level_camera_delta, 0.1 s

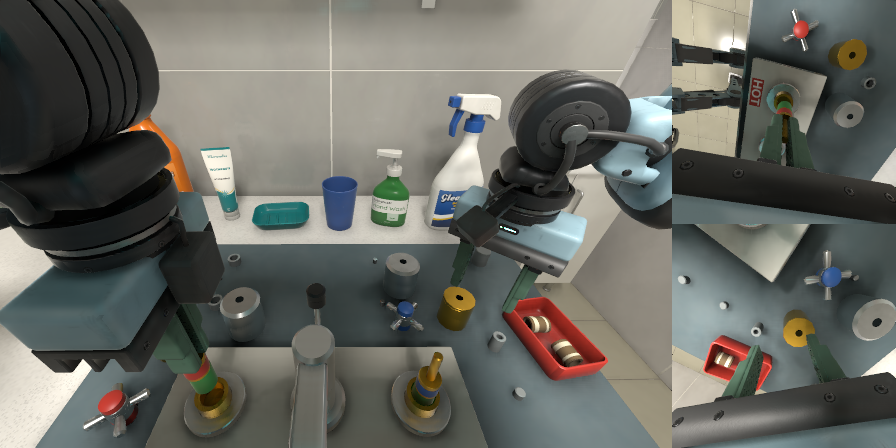R 189 270 242, 0 100 0, -75 0 66, 54. L -123 219 128, 0 100 0, -1 0 100, 7. Base. Camera 359, 0 58 82, 100 0 0

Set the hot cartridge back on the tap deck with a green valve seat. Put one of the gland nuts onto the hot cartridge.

R495500503500482500500 L500500500500500500493
